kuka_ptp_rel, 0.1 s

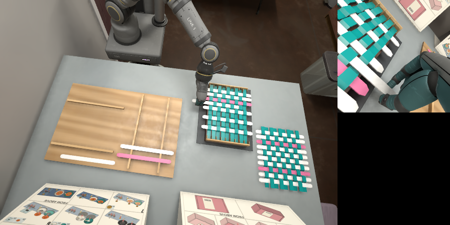R joints -66 35 -12 86 -36 46 82, 420 390 38, 0 -1 -100, 100 -6 0, 5, tips 13 26 104, 13 52 105, 5 37 61. Torso joints 476. Base. Camera 717 257 690, -33 1 -94, -10 99 5

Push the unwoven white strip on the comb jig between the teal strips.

PTP_REL {A1 0.00, A2 0.25, A3 0.09, A4 -0.46, A5 0.08, A6 0.23, A7 -0.05}
GRIP(2.9)
